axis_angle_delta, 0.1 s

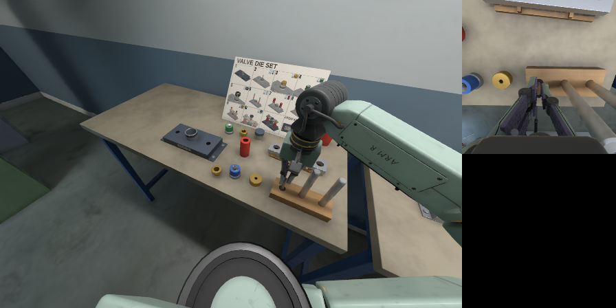R 540 -109 80, 0 0 -100, -30 -95 0, 7. Base. Head 10 46. Camera 236 14 469, 69 12 -72, 17 -99 0

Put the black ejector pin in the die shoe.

position: 0.0 0.0 0.5; gripper: 0.0
base: 0.0 0.0 0.0
